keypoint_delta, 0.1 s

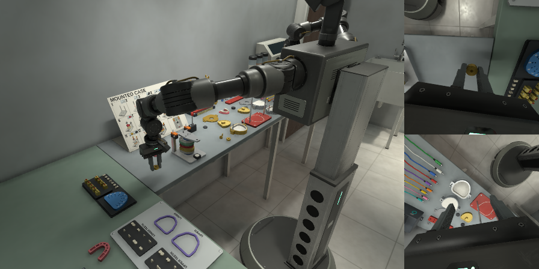R 528 504 1581, 0 100 0, 12 0 -99, 81. L -203 682 908, 0 100 1, -82 0 -57, 24. Base. Camera 755, 0 50 87, 100 0 0

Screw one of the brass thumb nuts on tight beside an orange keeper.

R500500501 L510458539523501512480500488 B500500500
